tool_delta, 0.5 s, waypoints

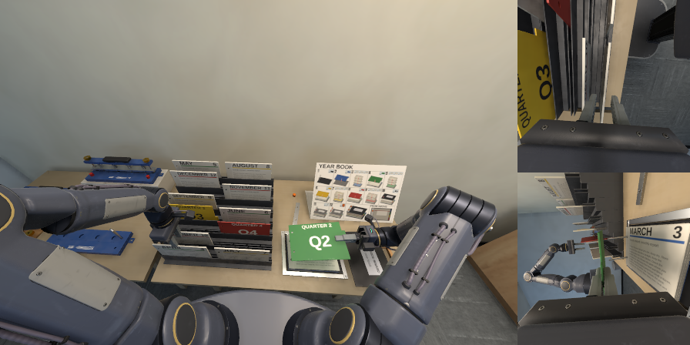R 312 661 299, -98 21 5, 21 98 -1, 3. L -300 612 277, 0 100 -6, -6 -6 -100, 26. Base. Camera 1595, 0 70 71, 100 0 0

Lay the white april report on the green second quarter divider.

R500504500500501500498 L497504528506500500500 B500500500
